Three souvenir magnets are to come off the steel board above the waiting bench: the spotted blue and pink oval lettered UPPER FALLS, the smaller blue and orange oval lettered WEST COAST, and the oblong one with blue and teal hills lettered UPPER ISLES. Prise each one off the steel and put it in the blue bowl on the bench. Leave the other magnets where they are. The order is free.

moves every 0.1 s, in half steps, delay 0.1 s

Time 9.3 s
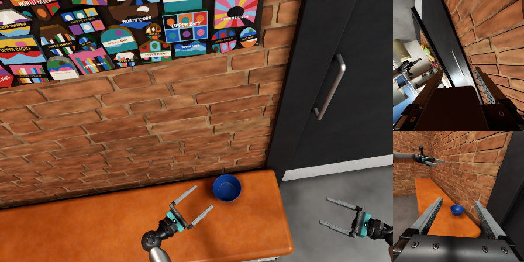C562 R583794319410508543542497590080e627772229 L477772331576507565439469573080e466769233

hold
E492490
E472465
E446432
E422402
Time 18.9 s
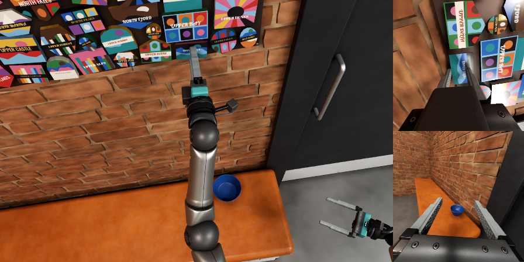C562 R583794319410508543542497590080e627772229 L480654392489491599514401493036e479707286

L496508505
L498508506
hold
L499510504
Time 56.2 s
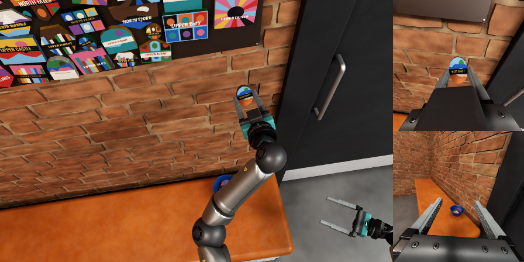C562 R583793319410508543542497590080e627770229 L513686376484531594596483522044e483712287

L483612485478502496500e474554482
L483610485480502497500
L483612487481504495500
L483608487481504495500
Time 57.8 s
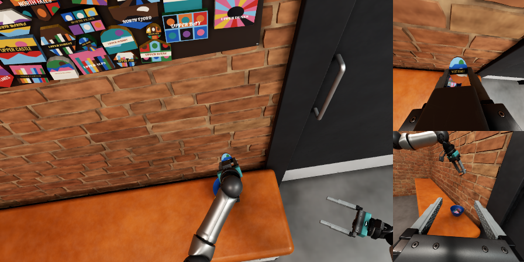C562 R583793319410508543542497590080e627771229 L499785367498575566596483523044e472750267

L493600502e517518492
L495584503e519512497
L496566505e521510500
L499546504e518508503
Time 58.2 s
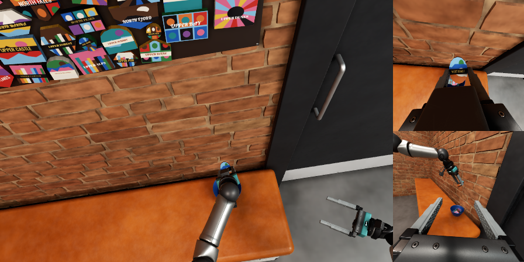C562 R583793319410508543543497590080e627770229 L498804368498576565596483523044e476754266

L499526502e512504501
hold
hold
L500500500
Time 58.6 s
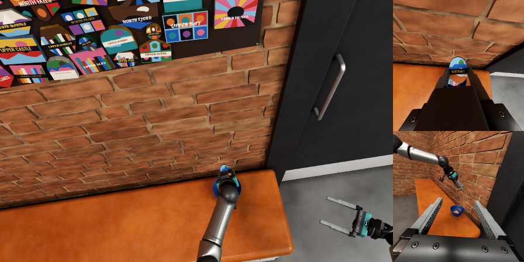C562 R583793319410508543542497590080e627770229 L498813368498576565596483523044e479755266

hold
R500502500 L500502500
R500510500e500512500 L500510500e498512499
R500522500e501524498 L500522500e498526499
R500534500e501536498 L500534500e498536499
R500544500e500540500 L500544500e500540500
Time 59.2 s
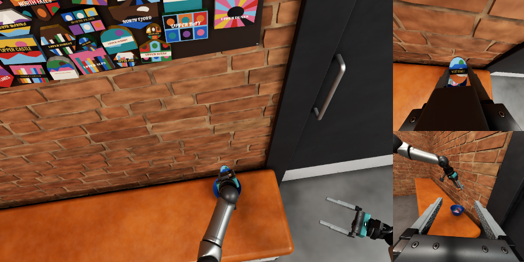C562 R583795319410508543542497591080e627773229 L498815368498576565596483523044e479758266

R500554500e497544503 L498552499e504544499
R500550500e497542503 L500550500e504544499
R500542500e500542500 L502544501e502542501
R500540500e500542500 L500540500e500540500
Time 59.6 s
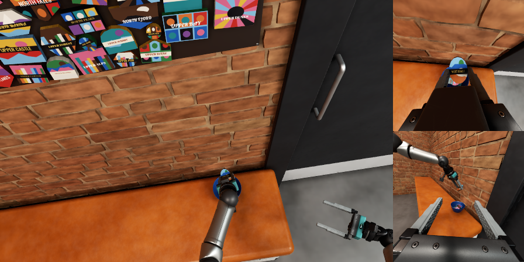C562 R583806319410508543542497591080e626782230 L498827368498576565596483523044e479767266

R500542500e500540500 L500540500e500540500
R500538500e500538500 L500536500e498538499
R502538501e500538500 L500538500e498540499
R502540501e500540500 L498540499e500540500
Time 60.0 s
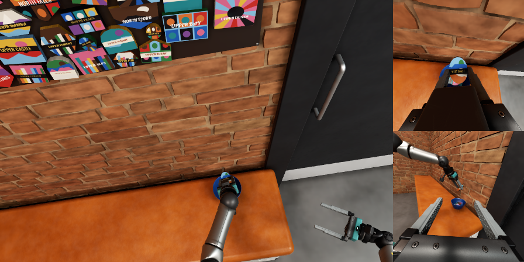C562 R583815319410508543542497591080e626791230 L498836368498576565596483523044e479776266

R500540500e500540500 L500542500e500540500
R498538499e501540498 L500540500e500540500
R500538500e502540499 L500536500e498540499
R500540500e500540500 L500538500e498540499
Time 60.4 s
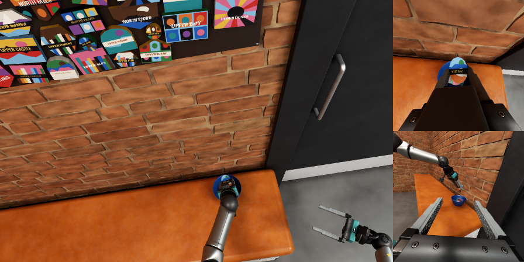C562 R583824319410508543542497590080e626800230 L498845368498576565596483523044e479785266

R500540500e500540500 L500540500e500540500
R500540500e500540500 L500540500e500540500
R500536500e502540499 L500536500e498540499
R500526500e505536497 L500526500e494536498
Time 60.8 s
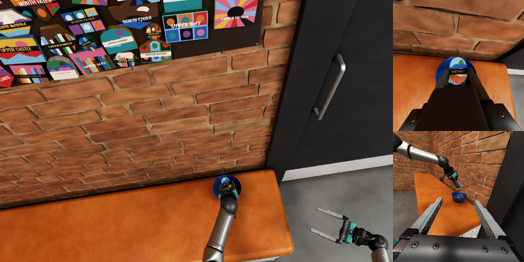C562 R583833319410508543542497590080e626809230 L498853368498576565596483523044e479794266

R500512500e503522497 L500512500e496522499
hold
hold
hold
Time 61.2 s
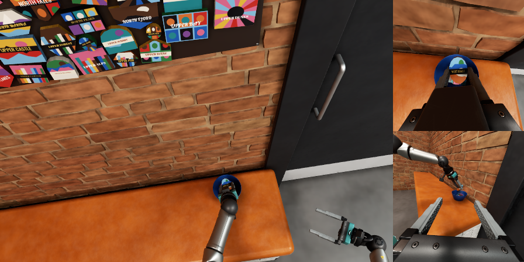C562 R583836319410508543543497590080e627814229 L498857368498576565596483523044e479799266

hold
L500516500
L500530500
L500538500
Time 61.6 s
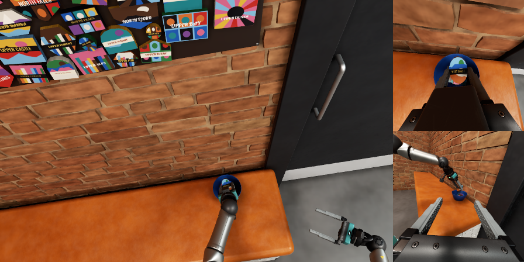C562 R583836319410508543542497590080e627814229 L498858368498576565596483523044e479799266

L500538500
L500532500
L500524500
L500514500
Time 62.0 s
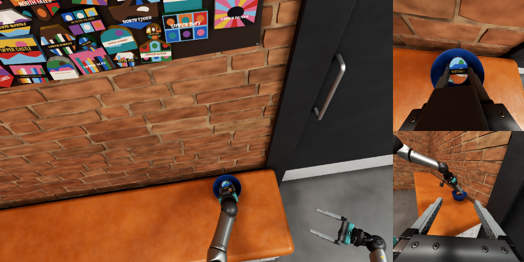C562 R583836319410508543542497590080e627814229 L498866368498576565596483523044e483800267

L500506500500500500510
L500502500
hold
hold
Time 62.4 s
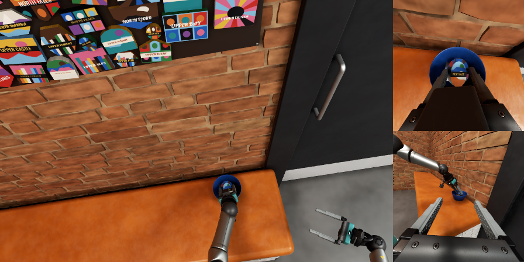C562 R583836319410508543542497590080e627814229 L498868368498576565596483523054e484800267

hold
hold
L499486496
L500466492
L500446485
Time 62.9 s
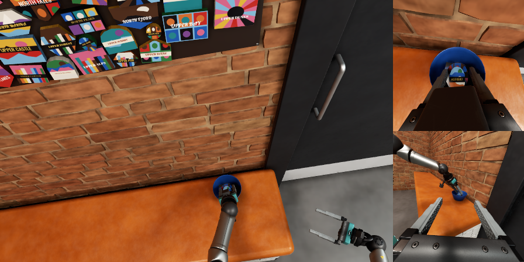C562 R583836319410508543542497590080e627814229 L498868368498576565596483523054e483800267

L501430480
L500416469
L502406461500500500526e444488476
L503404451
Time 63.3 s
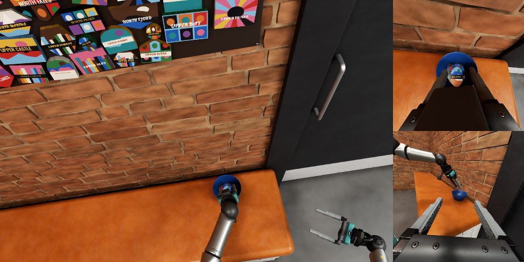C562 R583836319410508543542497591080e627814229 L498852363498576565596483523054e474801261

L502408447
L502424447
L503440453
L502458463
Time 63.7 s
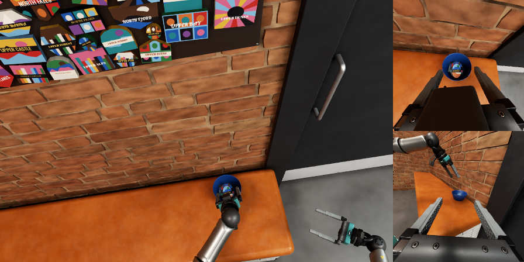C562 R583836319410508543542497591080e627814229 L498832352498576565596483523080e463798256

L501474475
L501488488
L501496496
hold
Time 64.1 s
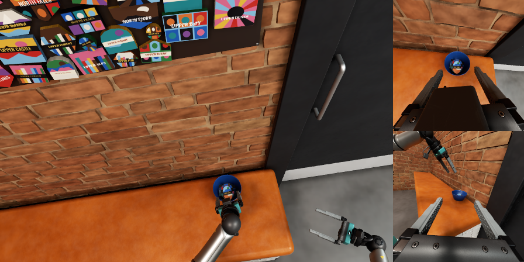C562 R583836319410508543542497590080e627814229 L498826346498576565596483523080e460797254

hold
hold
hold
hold
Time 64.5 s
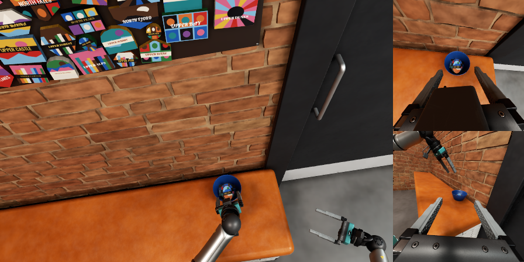C562 R583836319410508543542497590080e627814229 L498826346498576565596483523080e460797254

hold
hold
hold
hold
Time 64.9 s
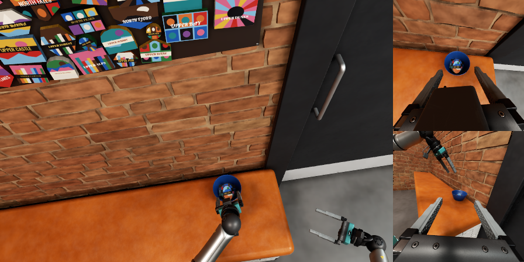C562 R583836319410508543542497590080e627814229 L498826346498576565596483523080e460797254

hold
hold
hold
hold
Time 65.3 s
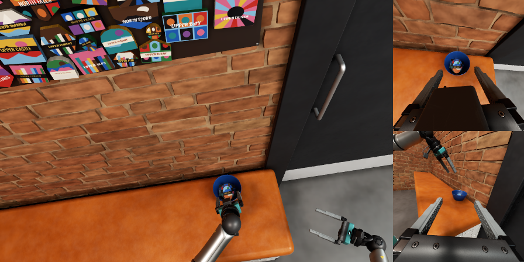C562 R583836319410508543542497590080e627814229 L498826346498576565596483523080e460797254

hold
hold
hold
hold
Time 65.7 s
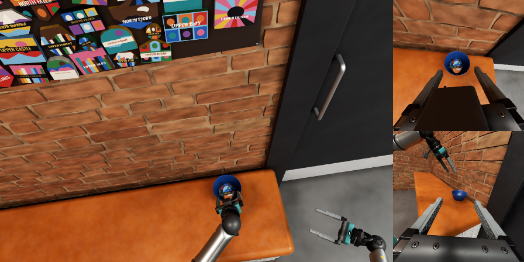C562 R583836319410508543542497590080e627814229 L498826346498576565596483523080e460797254

done
